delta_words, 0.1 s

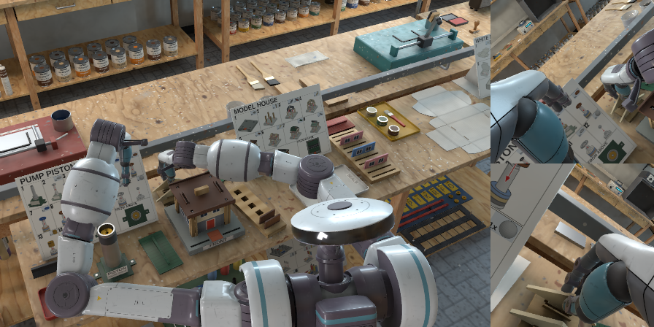R -258 1372 1470, -5 100 7, -49 -9 87, 1, tips 21 48 153, 34 69 154, 9 69 155. L -362 1145 1282, 0 100 0, 16 0 -99, 119, tips 22 14 152, 30 -130 154, 6 -130 154. Camera 1449, 2 66 75, 100 -3 0

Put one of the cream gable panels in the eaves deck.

R right 3 up 24 away 1 ccw 2 close 1t501514495i499493498m500495497 L right 0
